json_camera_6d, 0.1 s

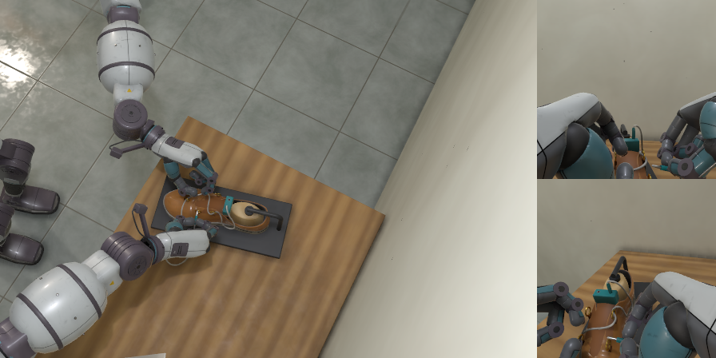R -177 106 1579, 4 -31 95, 96 28 5, 0, tips 25 46 133, 29 66 136, 9 55 79. L -164 38 1587, 36 85 39, -87 16 46, 3, tips 24 -41 133, 27 -75 135, 8 -55 93. Base. Camera 1613, 5 -34 -94
{"right": {"position": [-0.177, 0.106, 1.579], "rotation": [0.278, -0.908, -0.313, 0.960, 0.277, 0.050], "gripper": 0.000, "thumb": [0.025, 0.046, 0.133], "index": [0.029, 0.066, 0.136], "middle": [0.009, 0.055, 0.079]}, "left": {"position": [-0.164, 0.038, 1.587], "rotation": [-0.334, 0.506, -0.795, -0.872, 0.155, 0.465], "gripper": 0.003, "thumb": [0.024, -0.041, 0.133], "index": [0.027, -0.075, 0.135], "middle": [0.008, -0.055, 0.093]}, "base": [0.000, 0.000, 0.000]}

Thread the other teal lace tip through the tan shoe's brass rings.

{"right": {"position": [-0.177, 0.108, 1.584], "rotation": [0.279, -0.907, -0.315, 0.959, 0.278, 0.050], "gripper": 0.000, "thumb": [0.025, 0.050, 0.131], "index": [0.029, 0.062, 0.133], "middle": [0.009, 0.056, 0.079]}, "left": {"position": [-0.163, 0.041, 1.587], "rotation": [-0.335, 0.506, -0.795, -0.871, 0.156, 0.466], "gripper": 0.003, "thumb": [0.024, -0.041, 0.133], "index": [0.027, -0.075, 0.135], "middle": [0.008, -0.055, 0.093]}, "base": [0.000, 0.000, 0.000]}
